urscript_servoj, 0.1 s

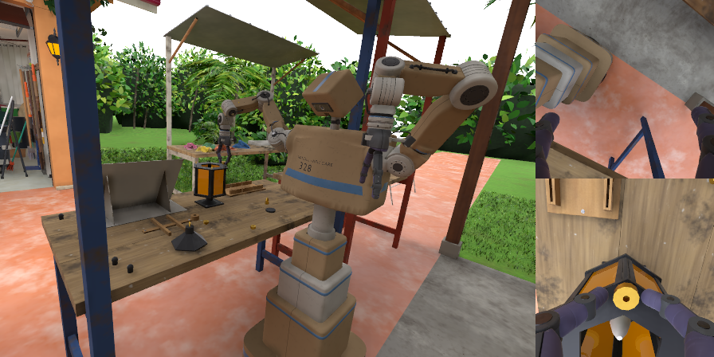R joints 33 139 -55 108 -64 34 -12, 92 -631 238, 0 0 -100, -4 100 0, 32, tips 0 -25 146, 0 24 146. L joints 156 34 -121 111 -84 51 9, 314 283 359, 0 0 -100, 82 57 0, 126, tips 0 75 146, 0 -74 147. Torso joints 493. Base. Camera 978 525 515, -72 -65 -24, -69 72 9
servoj([0.5692, 2.4183, -0.9678, 1.8795, -1.1248, 0.5917, -0.2107]) # right
rq_move(190) # right
set_thumb([0.000, -0.025, 0.146]) # right
set_index([0.000, 0.024, 0.146]) # right
servoj([2.7240, 0.5976, -2.1151, 1.9329, -1.4652, 0.8850, 0.1616]) # left
rq_move(0) # left
set_thumb([0.000, 0.075, 0.146]) # left
set_index([0.000, -0.074, 0.147]) # left
set_torso([0.493])
set_base([0.000, 0.000, 0.0000])

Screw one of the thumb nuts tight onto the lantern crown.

servoj([0.5614, 2.4226, -0.9705, 1.8828, -1.1135, 0.5949, -0.6944]) # right
set_thumb([0.000, -0.024, 0.146]) # right
servoj([2.7234, 0.5984, -2.1153, 1.9336, -1.4645, 0.8839, 0.1623]) # left
set_base([0.000, 0.000, -0.0003])
